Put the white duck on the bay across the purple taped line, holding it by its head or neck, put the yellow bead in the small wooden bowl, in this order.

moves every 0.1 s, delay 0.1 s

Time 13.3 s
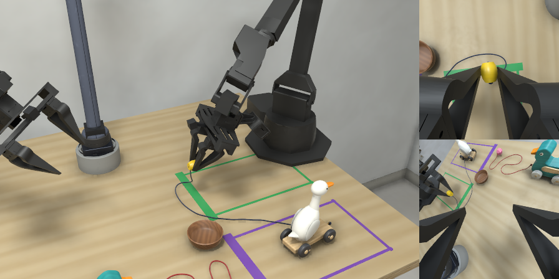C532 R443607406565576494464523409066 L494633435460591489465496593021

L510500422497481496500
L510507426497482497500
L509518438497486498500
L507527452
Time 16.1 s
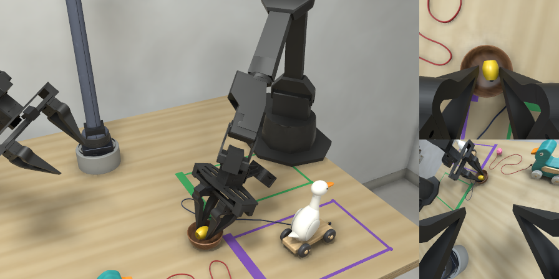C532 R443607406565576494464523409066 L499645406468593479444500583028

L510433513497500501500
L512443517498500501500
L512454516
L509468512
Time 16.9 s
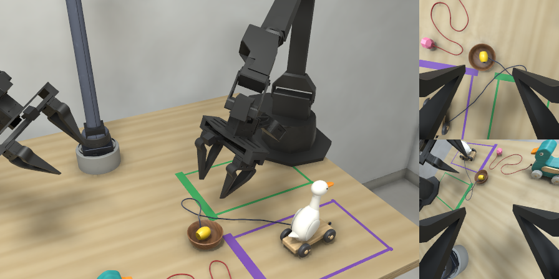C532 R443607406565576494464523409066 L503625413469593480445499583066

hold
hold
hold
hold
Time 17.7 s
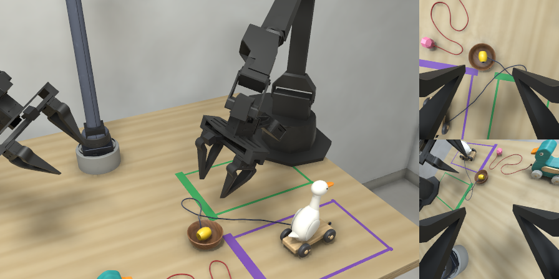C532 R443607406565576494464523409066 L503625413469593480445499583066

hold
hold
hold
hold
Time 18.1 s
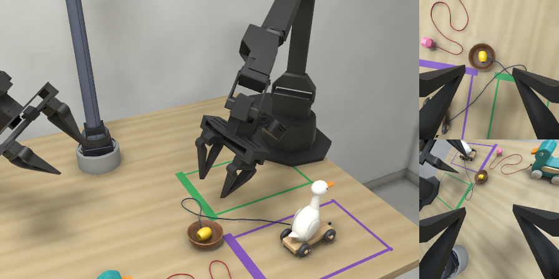C532 R443607406565576494464523409066 L503625413469593480445499583066

hold
hold
hold
hold
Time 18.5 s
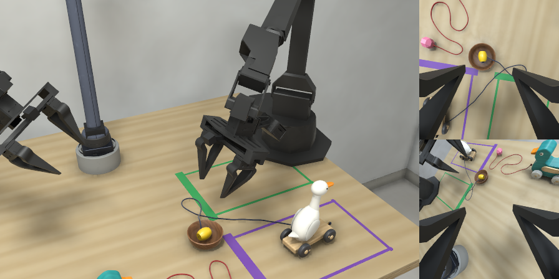C532 R443607406565576494464523409066 L503625413469593480445499583066

hold
hold
hold
hold
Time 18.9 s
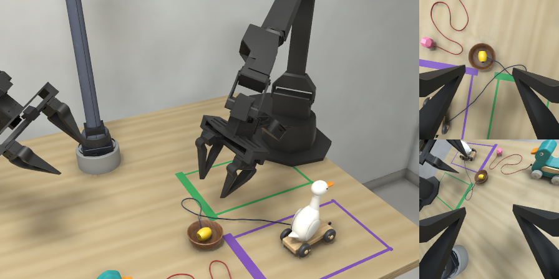C532 R443607406565576494464523409066 L503625413469593480445499583066

done
